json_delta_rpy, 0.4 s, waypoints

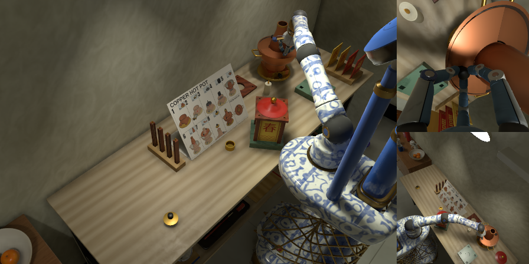R 598 -452 198, 24 -15 -96, 43 -87 24, 17, tips 0 -15 145, 15 10 145, -13 9 146. Base. Camera -229 1053 1339, 48 -48 -73, -71 -70 0

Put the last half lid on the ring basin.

{"arm": {"position": {"x": 1.2, "y": -1.4, "z": -3.1}, "rotation": {"roll": 1.0, "pitch": 1.8, "yaw": 0.0}, "grip": 0.10, "thumb": {"thumb_x": 1.0, "thumb_y": 23.6, "thumb_z": -14.0}, "index": {"index_x": -31.1, "index_y": -16.3, "index_z": -22.2}, "middle": {"middle_x": 30.8, "middle_y": -16.6, "middle_z": -24.0}}}
